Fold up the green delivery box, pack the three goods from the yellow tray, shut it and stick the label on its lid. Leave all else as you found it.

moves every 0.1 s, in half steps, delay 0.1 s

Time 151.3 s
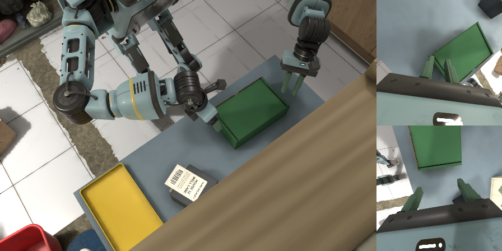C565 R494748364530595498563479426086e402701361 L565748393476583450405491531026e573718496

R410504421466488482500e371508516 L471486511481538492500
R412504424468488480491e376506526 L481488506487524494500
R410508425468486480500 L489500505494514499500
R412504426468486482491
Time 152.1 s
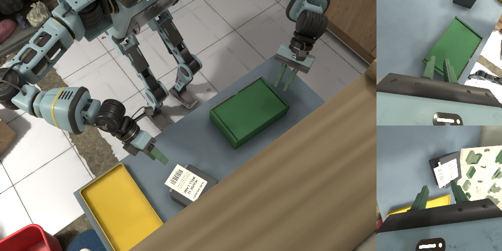C565 R457749334557574465562433459055e354704378 L560746395469579447414500551021e574720499

R480502482
R492502495498500500500
hold
R500500500
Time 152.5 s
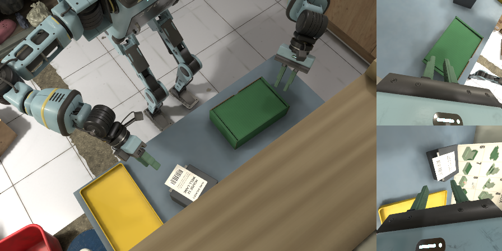C565 R455749331559572463561431462055e351703380 L560746395469579447414500551021e574720499

hold
hold
hold
L498500500
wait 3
R508510501497494488495
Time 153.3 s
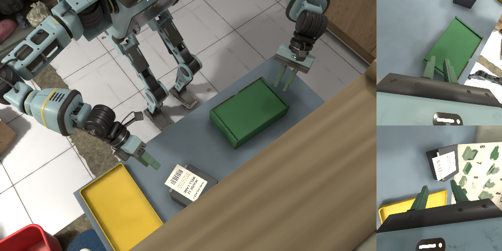C565 R455749331558572463561431462055e352703380 L560746395469579447414500551021e574720499

R514522500495488477483
R514526500493484473500
R516528502493482471500
R516528502493482469500
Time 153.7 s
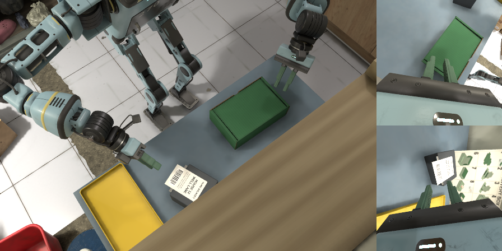C565 R457753331573560466552420470038e350705381 L560746395469579447414500551021e574720499

R510520499495488477500
R504508498497496490500
R502500500
hold
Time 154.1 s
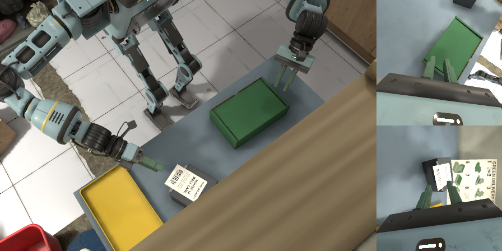C565 R459757331582549470543413476038e350706381 L560746395469579447414500551021e574720499

hold
Re500504504
hold
R498502502e498512504 Le500498500
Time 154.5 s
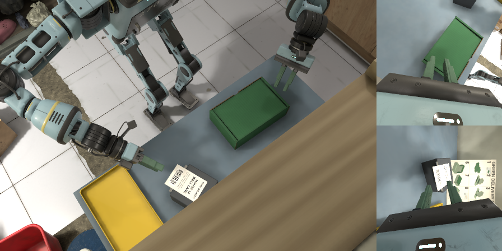C565 R459757331582549470543413476038e350706381 L560746395469579447414500551021e574720499

Re497514506
R498504500502502500500
hold
hold
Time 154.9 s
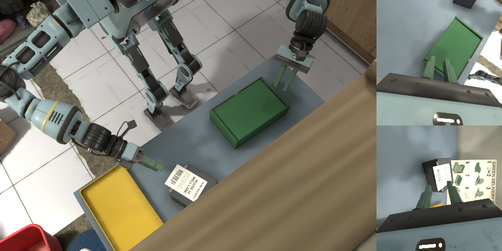C565 R459757331582549470543413475038e349708382 L560746395469579447414500551021e574719499

Re498508504
hold
R498502502e495512506
Re495512506
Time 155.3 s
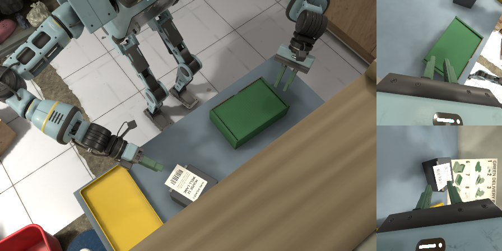C565 R459757331582549470543413475038e349710383 L560746395469579447414500551021e574719499

R498504500500500500500
Re498512504
Re497520506
Re497524508
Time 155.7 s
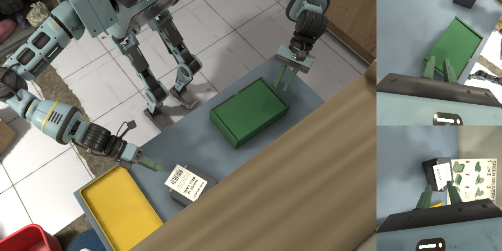C565 R459757331582549470543413476038e348713383 L560746395469579447414500551021e574719499

R498500500e495524509
Re497530510
Re499540512
Re500546514
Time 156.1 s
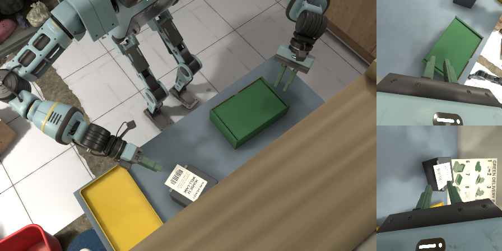C565 R459757331582549470543413476038e348720386 L560746395469579447414500551021e574719499

Re504554517
Re508560519
Re512564521
Re516564522
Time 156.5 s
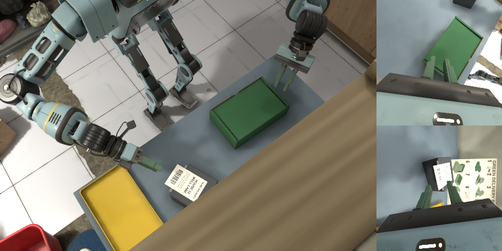C565 R459757331582549470543413476038e350732390 L560746395469579447414500551021e574719499

R500502500500502500488e520566522
R506510501499496490500e521564527
R514522502495486473500e522566533
R516530498490480465496e541588543
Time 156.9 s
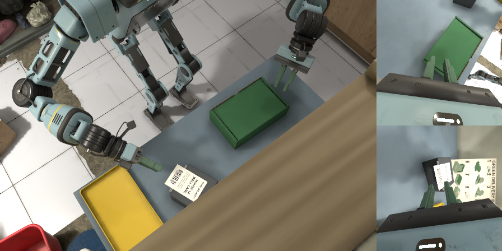C565 R460758332585544472539411478026e354746395 L560746395469579447414500551021e574719499

R519528496491484469500e554586538
R523516493493490477500
R527510489494494485500
R528508487495498493500
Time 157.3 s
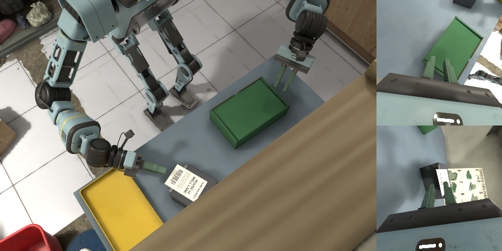C565 R465763330595524479521403487022e365761401 L560746395469579447414500551021e574719499

R526506485496500496500
R522504486498500496495
R513502491
hold
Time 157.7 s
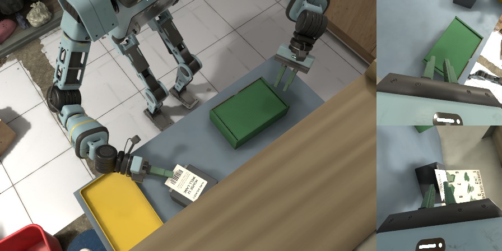C565 R470764327596519480517402489017e371763399 L560746395469579447414500551021e574719499

hold
R498500502500500500491
hold
R500500500500500500495
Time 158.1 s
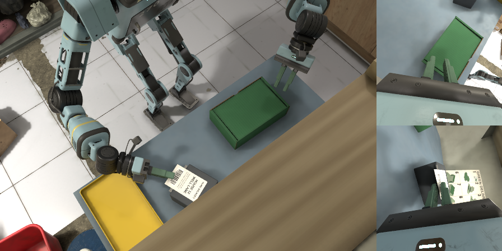C565 R470764327596519480517402489005e371763399 L560746395469579447414500551021e574719499

hold
hold
hold
hold
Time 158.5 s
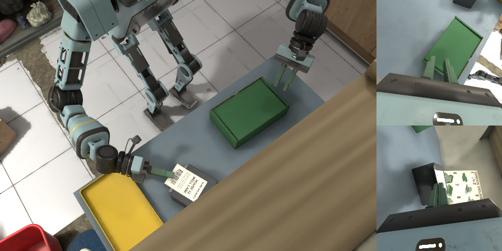C565 R470762327596518479516402490000e371763399 L560746395469579447414500551021e574719499

R500500500
R498486502
R494466503
R491452505502500504500
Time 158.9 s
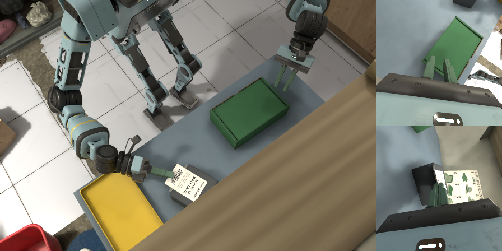C565 R470761327596519480517402489000e369761398 L560746394469579447414500551021e574719499

R491442509504502504500
R496440516504502504500
R516454536502508504500
R536472558502516502500
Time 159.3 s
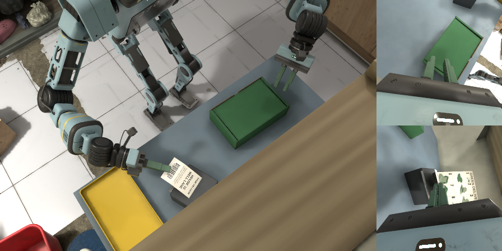C565 R469748330595523478520403487000e362754395 L560746395469579447414500551021e574719499

R545490567500516500500e482486502
R547496566500514498500e509518511
R547502564500516500500e545562533 L500500500
R554504571500518500500e580594557
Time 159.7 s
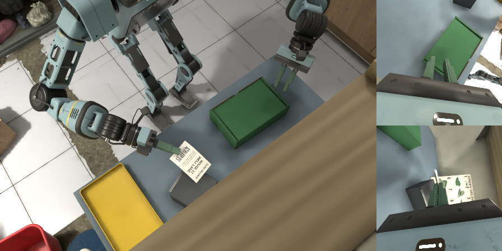C565 R479746345592523468519403485000e365759399 L560746395469579447414500551021e574719499

R561502579500520500500e602600574
R566504590500524500500
R566502590500524500500
R569502588500522500500
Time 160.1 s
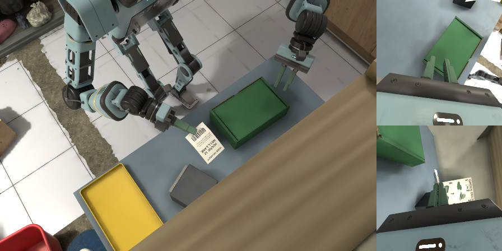C565 R492747363586523454516403482000e389778417 L560746395469579447414500551021e574719499

R575504585500520500500e621540608
R584508580500512502500e610524599
R590510575
R591512569
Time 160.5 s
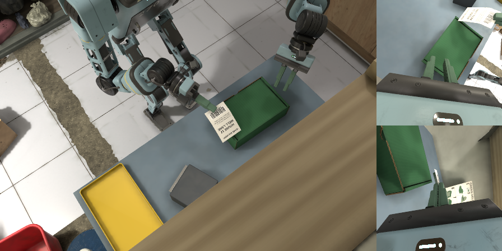C565 R509748381580523444514403480000e412784437 L560746395469579447414500551021e574719499

R589512564
R573510550
R549506534
R524504517
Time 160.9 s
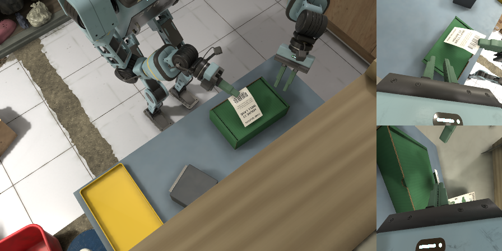C565 R526751393579523444514403480000e424782445 L560746395469579447414500551021e574719499

R507500507
hold
hold
hold
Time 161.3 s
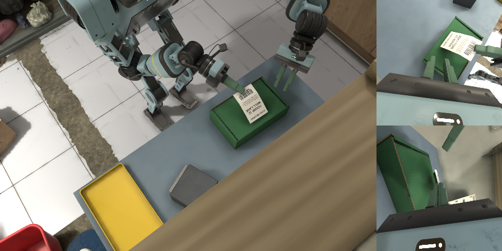C565 R528751395580523444514403480000e425782446 L560746395469579447414500551021e574719499

hold
R498502498
hold
R500502500
R500502500
hold
